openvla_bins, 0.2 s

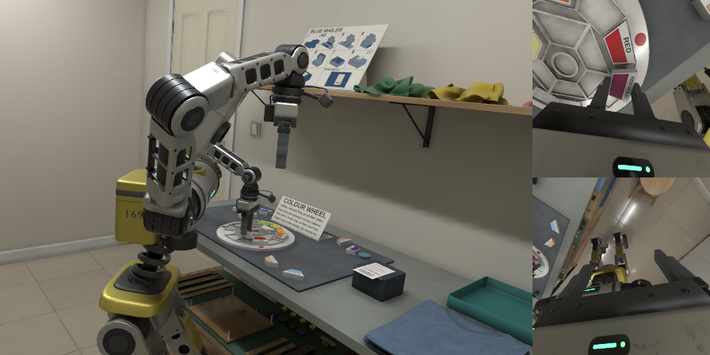R 32 -42 941, -9 97 20, -3 20 -98, 110. L -75 196 1617, -10 97 21, -35 16 -92, 37. Base. Camera 598, 9 -97 -20

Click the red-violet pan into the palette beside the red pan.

128 128 128 128 128 128 255 128 131 128 128 128 128 62 128 128 128
